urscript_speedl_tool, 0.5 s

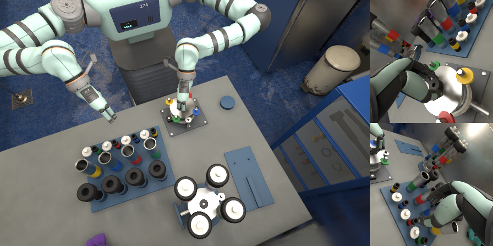R -261 576 307, 0 100 0, 64 0 -77, 36, tips 13 15 105, 20 64 106, 5 63 106. L -24 684 396, 0 100 0, 8 0 100, 19, tips 13 -23 104, 21 -54 106, 5 -54 105. Base. Camera 1578, -2 91 42, 100 2 0

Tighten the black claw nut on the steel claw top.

speedl(in_tool([0.001, 0.001, 0.000, 0.00, 0.00, 0.00]), a=5) # right
rq_move(140) # right
set_thumb([0.000, 0.000, 0.000]) # right
set_index([0.000, 0.000, 0.000]) # right
set_middle([0.000, 0.000, 0.000]) # right
speedl(in_tool([-0.001, 0.000, 0.000, 0.01, 0.00, 0.49]), a=5) # left
rq_move(243) # left
set_thumb([0.000, -0.018, -0.012]) # left
set_index([-0.001, 0.010, -0.004]) # left
set_middle([0.001, 0.007, -0.003]) # left
set_base([0.000, 0.000, 0.000])
